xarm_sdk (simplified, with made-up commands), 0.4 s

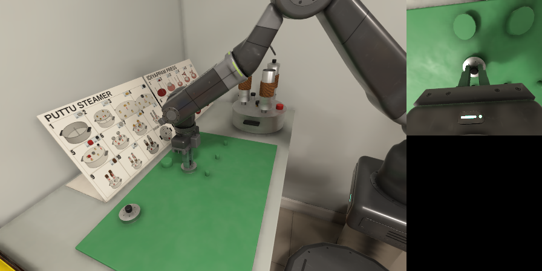R 642 197 36, 0 0 -100, 23 -97 0, 17. Base. Camera 254 604 468, 53 -68 -50, -80 -59 -4
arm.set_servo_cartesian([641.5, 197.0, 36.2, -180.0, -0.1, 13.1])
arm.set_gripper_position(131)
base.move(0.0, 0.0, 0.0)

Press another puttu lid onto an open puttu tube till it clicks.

arm.set_servo_cartesian([642.0, 196.5, 54.5, -180.0, -0.1, 13.1])
arm.set_gripper_position(3)
base.move(0.0, -0.1, 0.0)
